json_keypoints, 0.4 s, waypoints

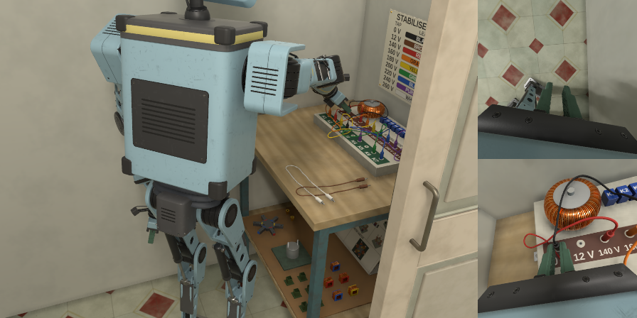R 694 -296 879, 49 -49 -72, -70 -71 0, 11. L 34 288 474, -15 21 -97, 88 47 -4, 20. Base. Camera -1050 -660 1682, 76 38 -52, 44 -90 -2
{"right": {"points": [635.2, -237.8, 966.1, 704.6, -285.3, 879.2, 683.2, -307.1, 879.3]}, "left": {"points": [52.1, 263.0, 589.4, 51.6, 297.7, 472.8, 16.0, 278.9, 474.3]}, "base": [0.0, 0.0, 0.000]}

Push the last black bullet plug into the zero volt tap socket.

{"right": {"points": [635.2, -238.2, 966.2, 710.3, -278.8, 878.3, 675.5, -314.1, 878.9]}, "base": [-0.1, -0.1, 0.000]}
